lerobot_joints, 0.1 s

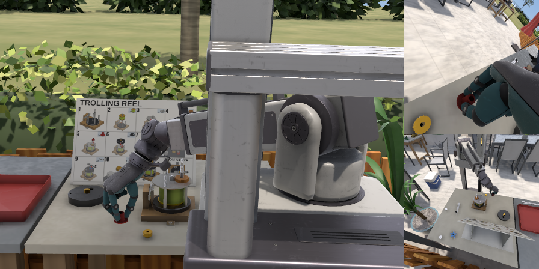R joints -43 73 52 39 -69 -91, 351 436 61, 0 0 -100, -51 86 0, 11, tips 15 34 122, 24 60 122, 6 59 123, -8 28 66, -17 31 58. Torso joints 697. Base. Camera -747 208 621, 96 2 -29, 3 -100 3
{"j1.pos": -43.1, "j2.pos": 73.0, "j3.pos": 51.6, "j4.pos": 39.0, "j5.pos": -69.1, "j6.pos": -91.0, "grip.pos": 11, "thumb_x.pos": 15.4, "thumb_y.pos": 33.7, "thumb_z.pos": 121.8, "index_x.pos": 23.6, "index_y.pos": 59.7, "index_z.pos": 122.3, "middle_x.pos": 5.7, "middle_y.pos": 59.0, "middle_z.pos": 123.1, "ring_x.pos": -7.7, "ring_y.pos": 28.4, "ring_z.pos": 65.6, "little_x.pos": -16.7, "little_y.pos": 30.8, "little_z.pos": 57.9, "t1.pos": 697.0, "forward.pos": 0.0, "left.pos": 0.0, "turn_left.pos": 0.0}

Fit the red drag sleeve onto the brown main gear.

{"j1.pos": -41.9, "j2.pos": 73.9, "j3.pos": 47.5, "j4.pos": 40.0, "j5.pos": -68.5, "j6.pos": -92.0, "grip.pos": 0, "thumb_x.pos": 15.3, "thumb_y.pos": 42.1, "thumb_z.pos": 119.1, "index_x.pos": 23.3, "index_y.pos": 58.2, "index_z.pos": 122.4, "middle_x.pos": 6.0, "middle_y.pos": 53.9, "middle_z.pos": 121.0, "ring_x.pos": -8.0, "ring_y.pos": 28.5, "ring_z.pos": 64.7, "little_x.pos": -16.2, "little_y.pos": 30.8, "little_z.pos": 59.2, "t1.pos": 697.1, "forward.pos": 0.0, "left.pos": 0.2, "turn_left.pos": 0.0}
